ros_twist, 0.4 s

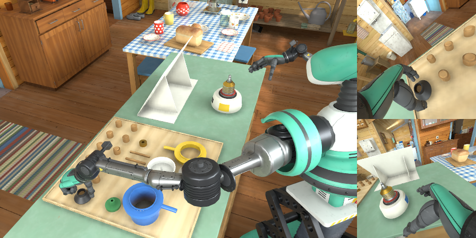R 650 -105 140, -28 71 -65, 92 39 4, 96, tips 15 -12 123, 21 106 124, 4 106 125, -13 107 122, -28 104 102. L 302 827 47, -1 -1 -100, -64 -77 1, 62, tips 15 -4 125, 23 -82 126, 6 -80 125, -10 -40 66, -21 -39 59. Base. Camera -385 715 858, 73 -27 -63, -35 -94 0

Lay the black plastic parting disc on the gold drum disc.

right_twist: {linear: {x: 0.000, y: 0.000, z: 0.000}, angular: {x: 0.00, y: 0.00, z: 0.00}}
right_gripper: {position: 0.096}
right_thumb: {thumb_x: 0.000, thumb_y: 0.000, thumb_z: 0.000}
right_index: {index_x: 0.000, index_y: 0.000, index_z: 0.000}
right_middle: {middle_x: 0.000, middle_y: 0.000, middle_z: 0.000}
right_ring: {ring_x: 0.000, ring_y: 0.000, ring_z: 0.000}
right_little: {little_x: 0.000, little_y: 0.000, little_z: 0.000}
left_twist: {linear: {x: -0.001, y: -0.002, z: -0.001}, angular: {x: 0.00, y: 0.00, z: 0.00}}
left_gripper: {position: 0.045}
left_thumb: {thumb_x: 0.000, thumb_y: -0.023, thumb_z: -0.002}
left_index: {index_x: 0.000, index_y: 0.013, index_z: -0.003}
left_middle: {middle_x: 0.000, middle_y: 0.017, middle_z: -0.002}
left_ring: {ring_x: 0.000, ring_y: 0.000, ring_z: 0.000}
left_little: {little_x: 0.000, little_y: 0.000, little_z: 0.000}
cmd_vel: {linear: {x: 0.000, y: 0.000}, angular: {z: 0.000}}
